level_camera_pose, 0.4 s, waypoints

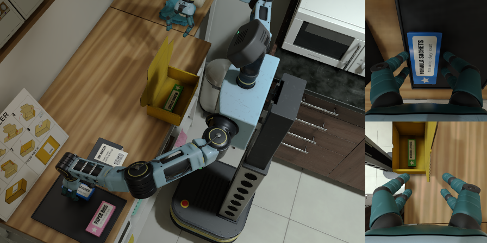R 81 1269 1246, -24 84 -48, -93 -5 37, 62, tips 18 -39 131, 19 39 131, -19 40 131, -19 -39 131. L -297 1493 578, 0 100 0, -42 0 -91, 64, tips 19 40 131, 19 -41 131, -19 -43 131, -19 41 131. Base. Camera 1520, 7 85 52, 100 -8 0
R520817562476584452407495537062t500500500i500500500m500500500r500500500 L426873395500600500458500409064t500500500i500500500m500500500r500500500 B500500500

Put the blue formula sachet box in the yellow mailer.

R520817562476585452407495537062t500499500 L426874395500600500458500409050t500492500i500506500m500507500r500492500
